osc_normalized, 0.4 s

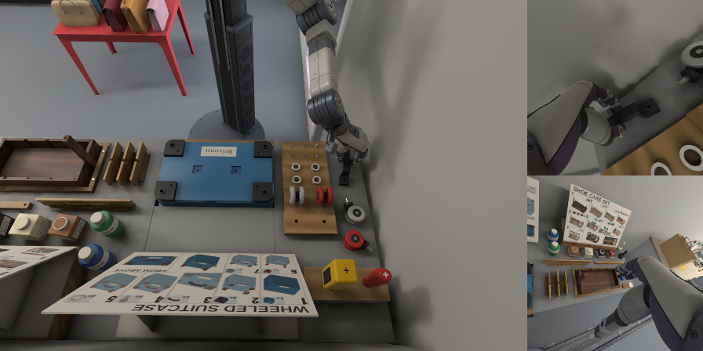R 446 68 466, 0 0 -100, 100 0 0, 96, tips 15 -12 123, 21 106 124, 4 106 125, -13 107 122, -28 104 102. L 114 689 39, 0 1 -100, 53 -84 -1, 18, tips 15 -30 124, 23 -63 125, 7 -63 125, -10 -40 62, -21 -39 55. Base. Camera 618 762 723, -38 -30 -87, -63 78 1

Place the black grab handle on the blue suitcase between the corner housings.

[0.000, 0.000, 0.000, 0.000, 0.000, 0.000, -1.00, 0.000, 0.000, 0.000, 0.000, 0.000, 0.000, 0.000, 0.000, 0.000, 0.000, 0.000, 0.000, 0.000, 0.000, 0.000, 0.000, 0.000, 0.061, 0.000, 0.000, 0.000, 0.94, 0.000, 0.000, 0.000, 0.000, 0.000, 0.000, 0.000, 0.000, 0.000, 0.001, -0.004, -0.025, -0.004, -0.007, -0.014, 0.000, 0.000, 0.000]
